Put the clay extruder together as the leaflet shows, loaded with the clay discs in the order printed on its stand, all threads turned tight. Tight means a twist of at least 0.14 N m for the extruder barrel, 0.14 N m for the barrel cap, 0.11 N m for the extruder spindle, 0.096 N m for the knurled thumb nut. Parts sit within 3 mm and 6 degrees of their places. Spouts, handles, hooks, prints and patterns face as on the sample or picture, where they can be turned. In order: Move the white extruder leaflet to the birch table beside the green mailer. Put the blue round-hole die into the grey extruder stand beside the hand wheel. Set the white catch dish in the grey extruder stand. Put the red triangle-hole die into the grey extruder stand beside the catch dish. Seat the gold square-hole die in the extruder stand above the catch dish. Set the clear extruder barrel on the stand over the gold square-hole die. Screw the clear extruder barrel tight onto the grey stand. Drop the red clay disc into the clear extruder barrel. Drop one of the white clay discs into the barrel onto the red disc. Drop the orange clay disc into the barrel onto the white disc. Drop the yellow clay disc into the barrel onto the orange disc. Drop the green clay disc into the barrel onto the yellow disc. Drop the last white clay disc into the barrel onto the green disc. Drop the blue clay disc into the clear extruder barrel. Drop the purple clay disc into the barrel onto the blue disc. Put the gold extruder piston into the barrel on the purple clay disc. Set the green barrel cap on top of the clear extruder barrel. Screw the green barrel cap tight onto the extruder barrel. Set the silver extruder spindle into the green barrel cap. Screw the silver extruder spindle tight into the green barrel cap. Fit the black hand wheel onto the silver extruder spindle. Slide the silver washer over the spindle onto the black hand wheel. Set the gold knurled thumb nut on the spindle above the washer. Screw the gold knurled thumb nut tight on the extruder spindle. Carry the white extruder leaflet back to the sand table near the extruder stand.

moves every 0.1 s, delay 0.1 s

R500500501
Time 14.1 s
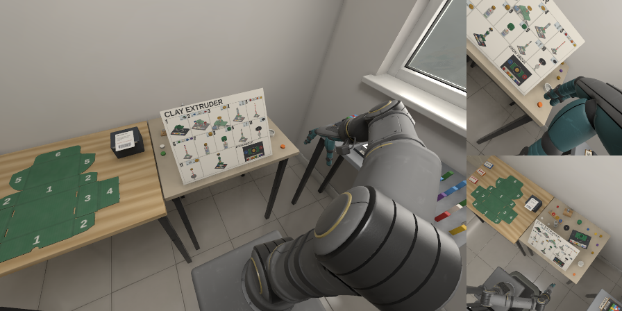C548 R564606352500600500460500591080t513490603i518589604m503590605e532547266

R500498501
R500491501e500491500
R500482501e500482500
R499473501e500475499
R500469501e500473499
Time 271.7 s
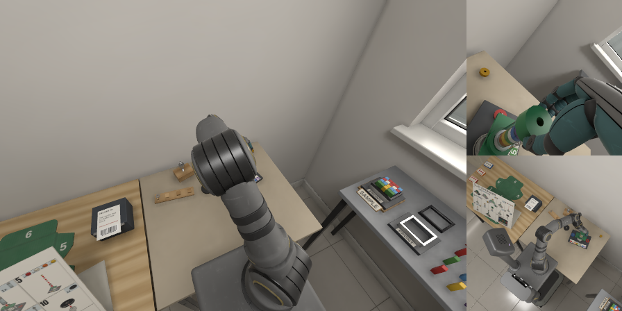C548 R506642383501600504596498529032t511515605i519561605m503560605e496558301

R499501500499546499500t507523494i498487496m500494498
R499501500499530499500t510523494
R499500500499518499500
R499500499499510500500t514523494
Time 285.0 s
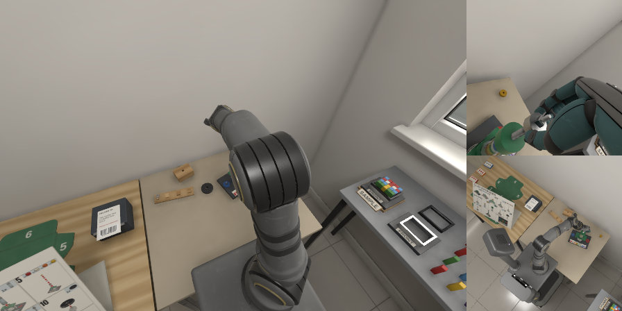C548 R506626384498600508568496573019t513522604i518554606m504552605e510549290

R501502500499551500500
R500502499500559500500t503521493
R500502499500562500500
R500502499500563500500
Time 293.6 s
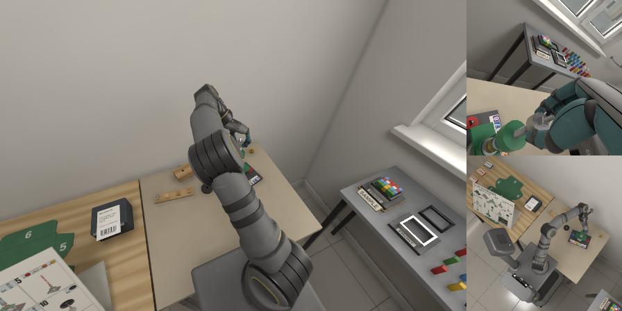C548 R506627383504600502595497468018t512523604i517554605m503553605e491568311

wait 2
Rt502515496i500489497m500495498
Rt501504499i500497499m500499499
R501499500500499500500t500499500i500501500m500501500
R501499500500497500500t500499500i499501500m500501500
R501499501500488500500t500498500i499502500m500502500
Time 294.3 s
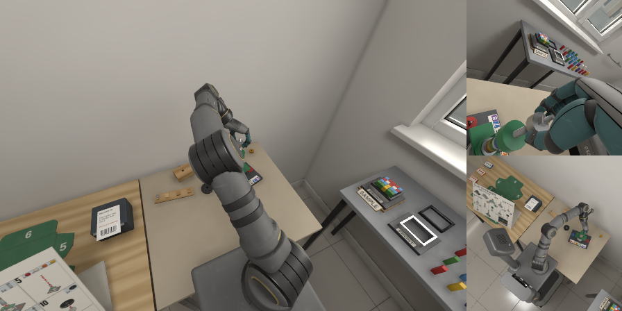C548 R506627383504600501595497468022t512521604i518556606m503555605e491569312

R500500501500477500500t500498500i500502500m500503500
R501500500500460500500t500494500i500506500m500508500
R501499500500445500500t500496500i500505500m500506500
R501499499500435500500i500503500
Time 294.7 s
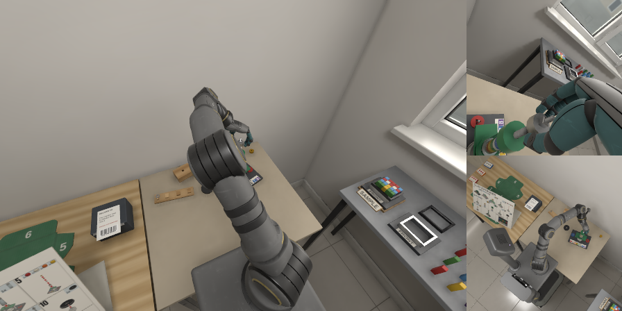C548 R506627384503600502600497498030t512517604i517560606m503560605e492564307

R500500499500431500500t501500500
R499500500500430500500
R499501500500432501500
R499500500500440501500
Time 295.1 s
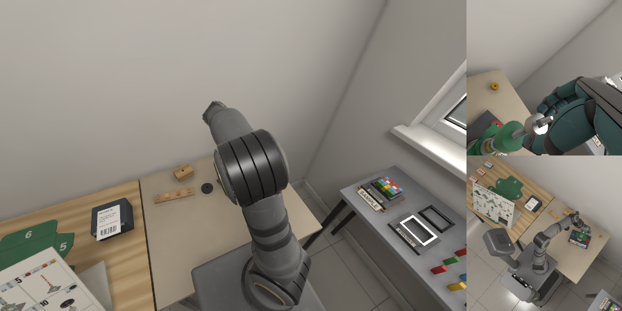C548 R506627384501600503571497571033t513516604i517562606m503562605e505551293

R500500500500448501500
R500499500501454500500
R500499501501459500500
R501499501501463500500
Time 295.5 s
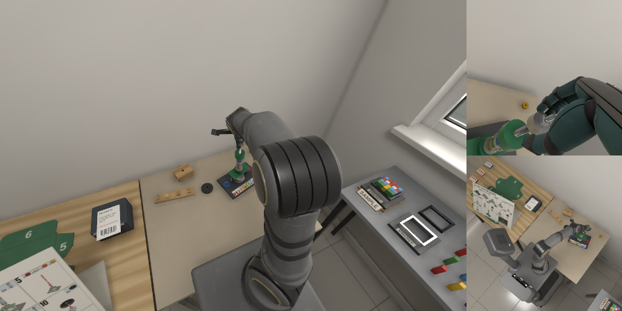C548 R506627383498600502516498599033t513516604i517562606m503562605e517548286

R502499502500465500500
R501499501500466500500
R500499501500461500500
R499499501501454501500
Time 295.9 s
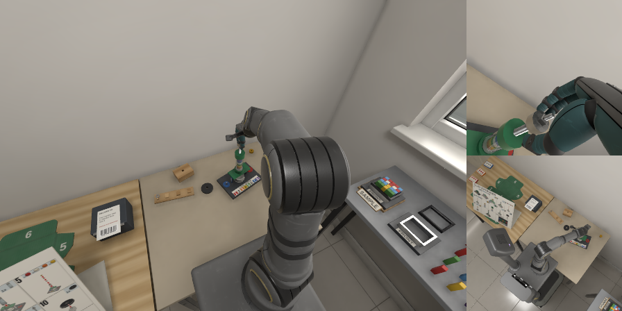C548 R506627383497600501476499597033t513516604i517562606m503562605e520547287

R499499502501446501500
R499498503502439502500
R499499502501434502500
R500500501501431501500
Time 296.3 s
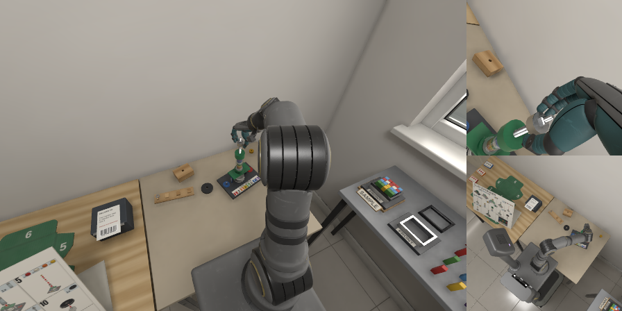C548 R506627383497600499423498564033t513516604i517562606m503562605e519550296

R500500500500430501500
R501500500500430501500
R501500500499433501500e498541550
R501500499499443501500
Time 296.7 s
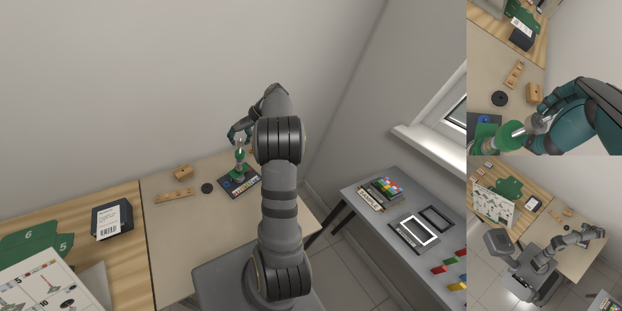C548 R506627383498600498401498488033t513516604i517562606m503562605e519560314

R500500499499457500500
R500500499500474500500
hold
hold
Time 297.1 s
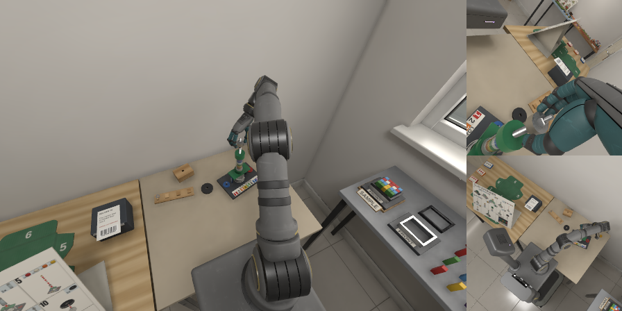C548 R506627383499600496418497443033t513516604i517562606m503562605e518570325

hold
Rt500501500i501498500m501499500
Rt500505500i501494500m501495500
R500499500500501500500i500494500m500494500
Rt500505500i500494500m500495500
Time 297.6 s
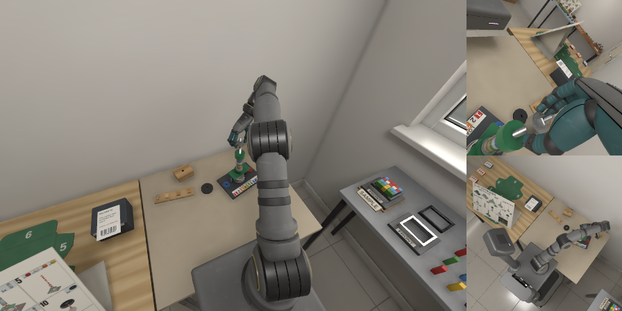C548 R506627383499600496419497442030t513518604i518560606m504561605e518571326

R500500500500502500500t500504500i500493500m500494500
Rt500499500i500498500m500494500
R501500501500503500500i500499499m500494500
R501500501500511500500t500506499i499493498m500499499
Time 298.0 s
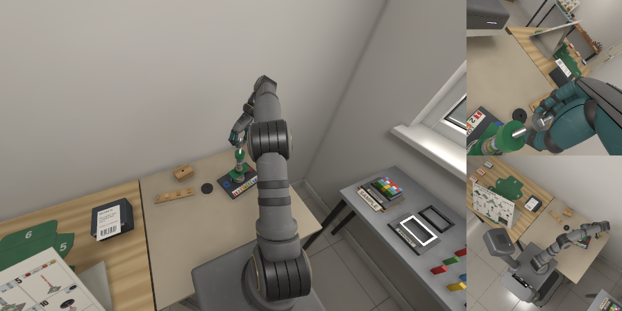C548 R506627383499600496418497443022t513520605i518555606m503554606e518571325

R501500501500523500500t501515497i499488497m500498498
R501499500500540500500t502521494i499484495m500495497
R500499500500555500500t503523493i499483494m500493497
R500499500500565500500
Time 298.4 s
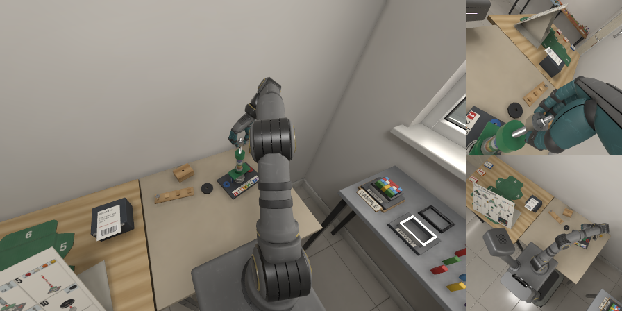C548 R506627383498600497407497463019t512522605i518554606m503553605e519566322

R500499500500569500500i499483494
R501500500500570500500
R501500500500569500500
R501500500500564500500
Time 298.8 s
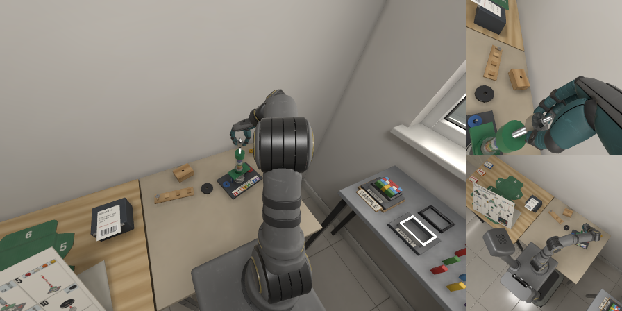C548 R505627383497600499408498540018t512522605i519554606m503552605e519554305

R501500500500559500500
R501500500501553500500
R501500500501545500500
R500500500501539499500
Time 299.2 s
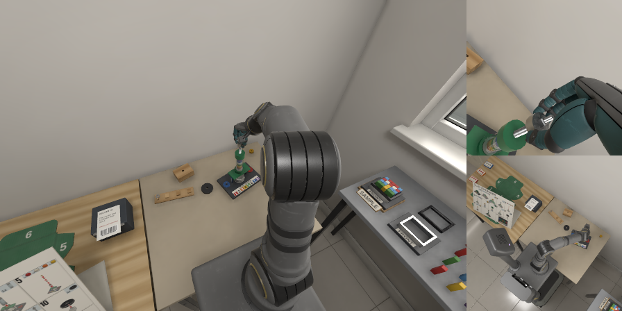C548 R506627383497600500457498590018t511523605i519554606m503553605e520548290

R500500501501535499500
R500500501500535499500
R500500501500538499500t505521492i498482493
R501500501500541499500
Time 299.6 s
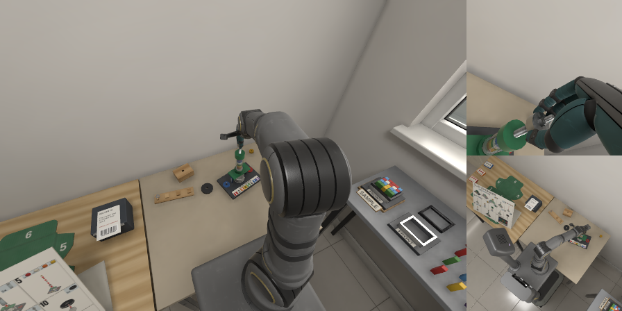C548 R506627383497600502500498600018t511523605i519554606m503553605e519547286

R501499501501545498500
R501499502501553498500e465510515
R501499502501562498500
R501499501500568498500
